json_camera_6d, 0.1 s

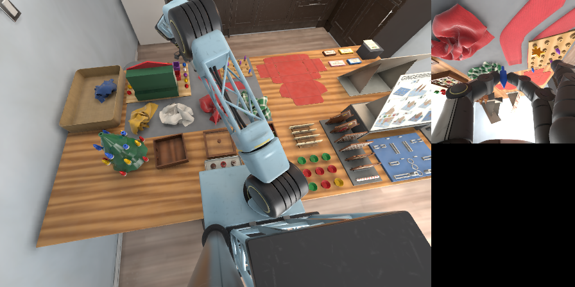R -75 -473 963, 59 33 74, 14 -94 31, 9, tips 0 -17 175, 30 94 177, 0 16 178, -30 94 176. Base. Camera 1656, 0 -43 -90
{"arm": {"position": [-0.075, -0.473, 0.963], "rotation": [-0.796, 0.080, 0.600, 0.136, -0.942, 0.307], "gripper": 0.009, "thumb": [0.000, -0.017, 0.175], "index": [0.030, 0.094, 0.177], "middle": [0.000, 0.016, 0.178], "ring": [-0.030, 0.094, 0.176]}, "base": [0.000, 0.000, 0.000]}

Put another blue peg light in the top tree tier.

{"arm": {"position": [-0.116, -0.431, 0.932], "rotation": [-0.728, -0.083, 0.681, 0.370, -0.883, 0.288], "gripper": 0.000, "thumb": [0.000, -0.009, 0.172], "index": [0.030, 0.094, 0.177], "middle": [0.000, 0.002, 0.172], "ring": [-0.030, 0.094, 0.176]}, "base": [0.000, 0.000, 0.000]}
